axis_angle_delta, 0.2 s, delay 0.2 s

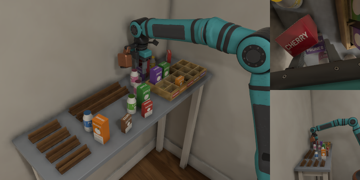R 812 157 62, 0 -1 -100, -98 -20 0, 45. Camera -95 701 685, 71 -40 -58, -49 -87 0

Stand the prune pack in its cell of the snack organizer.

position: 0.0 0.0 3.9; gripper: 4.3
